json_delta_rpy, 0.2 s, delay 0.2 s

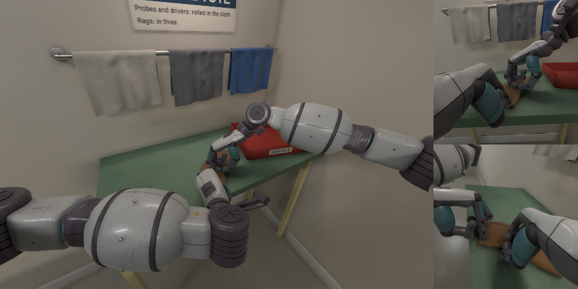R 700 -180 15, -26 13 -96, 45 89 0, 0, tips 25 48 132, 28 70 134, 9 55 83. L 640 -144 15, 55 -35 -76, -82 -41 -41, 0, tips 29 -53 100, 27 -52 151, 8 -54 93. Base. Head -17 33. Camera 265 -26 438, 80 -25 -54, -29 -96 0

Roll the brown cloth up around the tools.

{"right": {"middle": {"middle_x": 0.0, "middle_y": -0.1, "middle_z": 1.1}}, "left": {"index": {"index_x": -1.3, "index_y": -2.9, "index_z": 1.0}}}
